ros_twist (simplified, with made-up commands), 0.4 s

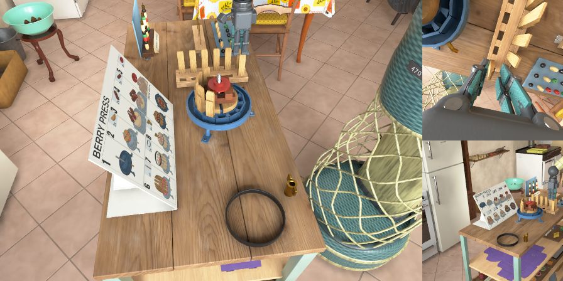R 526 -424 147, 0 0 -100, -20 -98 0, 25. Base. Camera 908 414 726, -19 -61 -77, -95 32 -1

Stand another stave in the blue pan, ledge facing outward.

twist: {linear: {x: -0.001, y: 0.001, z: -0.032}, angular: {x: 0.00, y: 0.00, z: 0.00}}
gripper: {position: 0.025}
cmd_vel: {linear: {x: 0.000, y: 0.000}, angular: {z: 0.000}}
